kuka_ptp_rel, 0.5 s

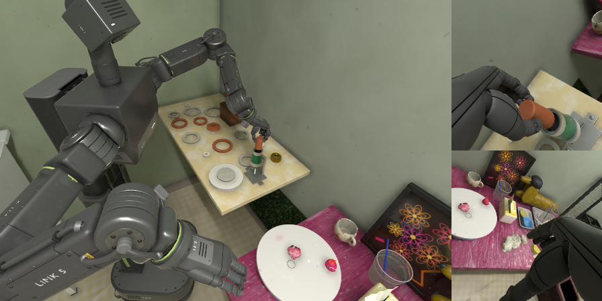R joints -61 76 88 122 87 -81 18, 384 -443 1146, 0 0 -100, 100 0 0, 81, tips 13 -10 103, 18 89 104, 3 90 105, -11 90 102, -24 88 86. L joints 112 36 -123 117 58 -70 105, 522 136 1003, 1 0 -100, -96 -26 -1, 23, tips 13 -22 104, 17 -57 105, 4 -58 105, -10 -51 102, -23 -53 92. Torso joints 756. Base. Camera 411 -611 1574, -3 76 -65, 100 5 2

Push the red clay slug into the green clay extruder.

L: PTP_REL {A1 -1.42, A2 -0.14, A3 -0.45, A4 -0.19, A5 -1.69, A6 0.31, A7 0.94}
L: GRIP(8.0)
